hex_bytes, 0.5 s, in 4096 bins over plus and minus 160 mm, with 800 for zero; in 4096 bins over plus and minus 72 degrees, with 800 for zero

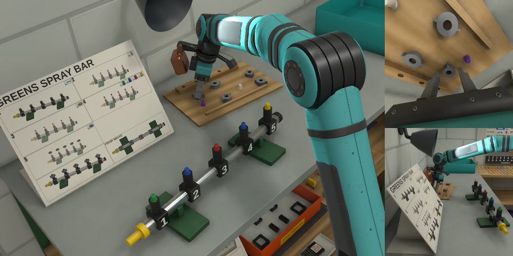R -57 745 1163, -28 96 3, -11 0 -99, 45. Base. Camera 782, -6 61 79, 99 10 0

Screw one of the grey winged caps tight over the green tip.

810800841800800800C3A800800800
